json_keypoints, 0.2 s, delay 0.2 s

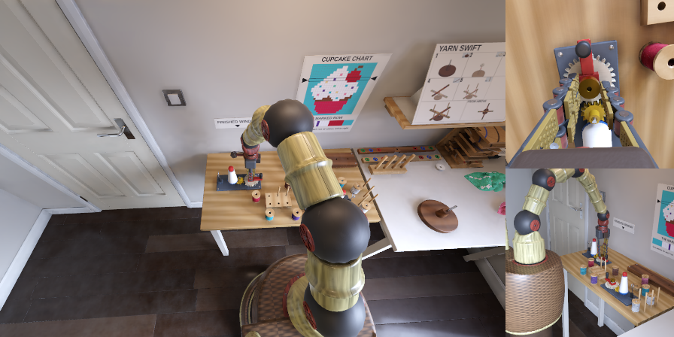R 632 122 74, 0 0 -100, -99 16 0, 28. Base. Camera 51 185 977, 57 -7 -82, -12 -99 0
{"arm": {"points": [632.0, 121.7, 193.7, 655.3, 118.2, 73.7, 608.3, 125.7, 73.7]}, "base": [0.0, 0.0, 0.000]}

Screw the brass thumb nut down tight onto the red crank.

{"arm": {"points": [632.0, 121.9, 193.9, 649.3, 114.9, 73.9, 614.1, 128.9, 74.0]}, "base": [0.1, 0.1, 0.000]}
